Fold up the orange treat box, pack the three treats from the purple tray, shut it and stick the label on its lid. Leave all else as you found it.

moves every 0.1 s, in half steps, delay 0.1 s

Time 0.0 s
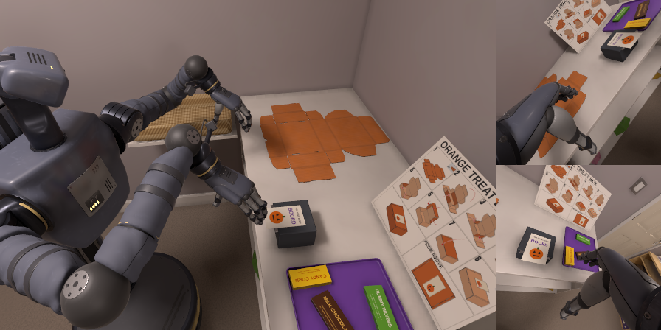C541 R493641373500600500596500472096t515488623i521606624m504606625r487607622l472604602e442609305 L483648471500600500404500528096t515512623i521394624m504394625r487393622l472396602e421650526

hold
R500496500 L500496500
R500486500e500486500 L500486500e500486500
R500470500e500470500 L500470500e500470500
R499458499e500460500 L499458499e500458500
R499450499e500454500 L499450499e503452500
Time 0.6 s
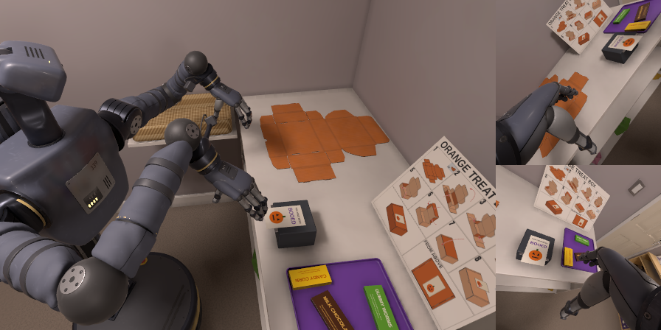C541 R493637373500600500596500472096t515488623i521606624m504606625r487607622l472604602e442606305 L484644471500600500404500528096t515512623i521394624m504394625r487393622l472396602e421646526

R500448500e499450501 L500448500e503450500
R500454500e500454500 L500454500e500454500
R500456500e500458500 L500456500e500456500
R500456500e500456500 L500456500e500456500
R500458500e500456500 L499458499e500458500
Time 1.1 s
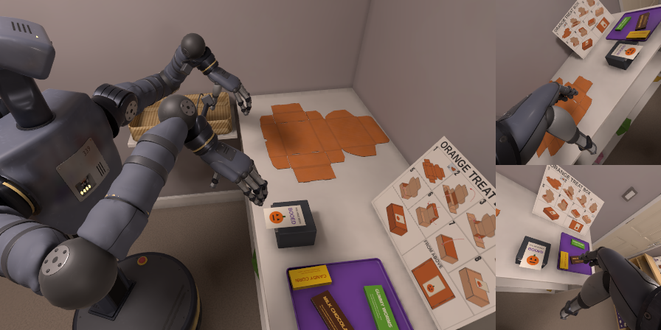C541 R493623373500600500596500472096t515488623i521606624m504606625r487607622l472604602e442593305 L484630471500600500404500528096t515512623i521394624m504394625r487393622l472396602e421633526

R499460499e500458500 L499458499e500460500
R499458499e500458500 L500458500e500458500
R500458500e500458500 L500458500e500458500
R500460500e500460500 L500462500e497462500
R500470500e501466499 L500470500e494470500
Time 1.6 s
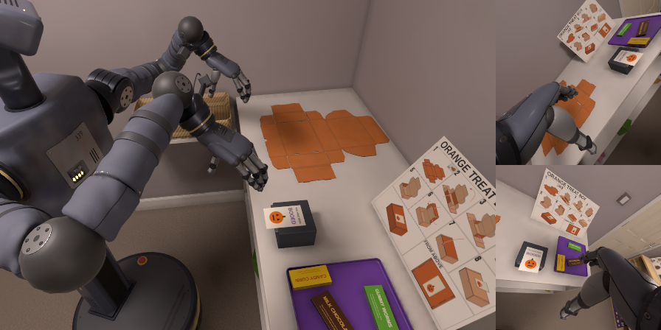C541 R493611373500600500596500472096t515488623i521606624m504606625r487607622l472604602e442581305 L483618471500600500404500528096t515512623i521394624m504394625r487393622l472396602e421621526

R500484500e501480499 L500484500e496482498
hold
R500500500 L500500500
hold
hold
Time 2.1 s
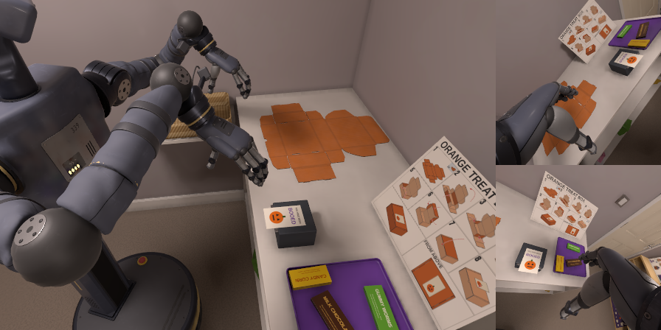C541 R493609373500600500596500472096t515488623i521606624m504606625r487607622l472604602e442577305 L483616471500600500404500528096t515512623i521394624m504394625r487393622l472396602e421617526

hold
hold
L503506500
L507518499499498501500
L513530496e499526493
L519540494497498500500e505538485
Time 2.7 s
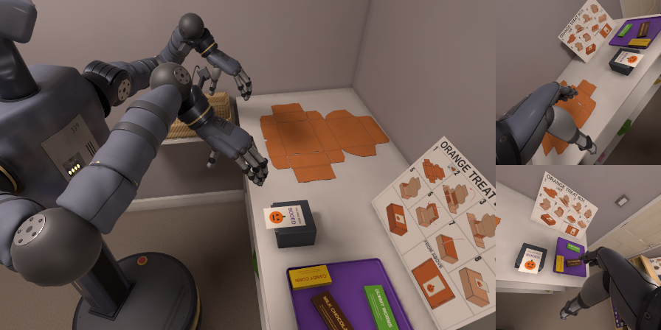C541 R493608373500600500596500472096t515488623i521606624m504606625r487607622l472604602e442576305 L484618471499600499404500527096t515512623i521394624m504394625r487393622l472396602e420618526

L523550490496498501500e505544482
L525560483e507548478
L525566471497500500500e510554472
L526570460497502500500e513558467
L524572449497506500500e515560460
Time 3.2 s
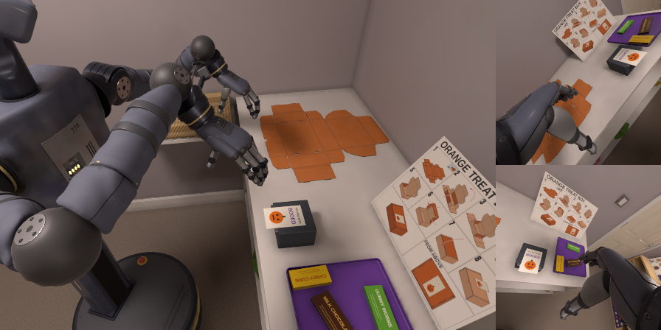C541 R493608373500600500596500472096t515488623i521606624m504606625r487607622l472604602e442577305 L491634465498600496404499526096t515512623i521394624m504394625r487393622l472396602e422630521

L521572437499508499500e516560455
L519568426499510496500e521558451
L515560416499514496500e524554449
L511552409499516493500e524550446
L506542408499516493500e522542447
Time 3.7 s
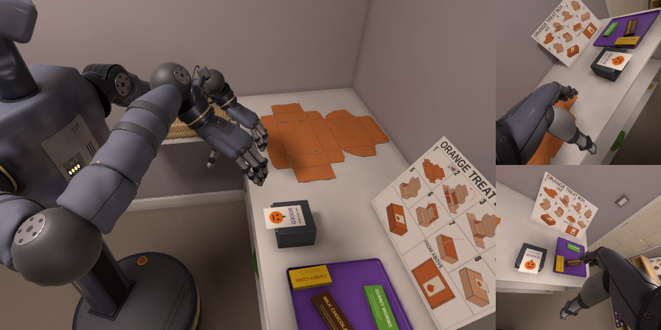C541 R493608373500600500596500472096t515488623i521606624m504606625r487607622l472604602e442577305 L497652446500600495407501536096t515512623i521394624m504394625r487393622l472396602e427646509

L501534409500516492500e521536449
L498524418499516490500e518530454
L496516428499514490500e516524461
L496510442499512493500
L496506457499508496500
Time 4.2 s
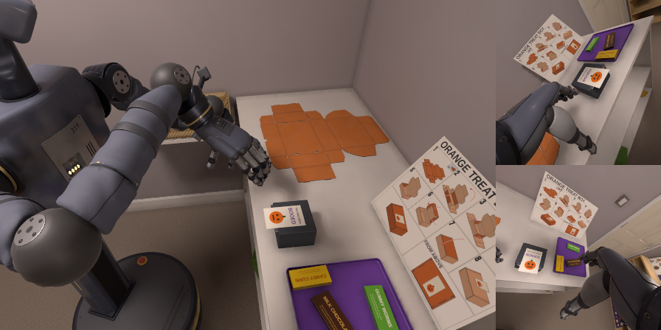C541 R493608373500600500596500472096t515488623i521606624m504606625r487607622l472604602e442577305 L497660424507600495413509549096t515512623i521394624m504394625r487393622l472396602e433655495

L497504476500504497500
L498500491
L499500499
hold
hold
hold
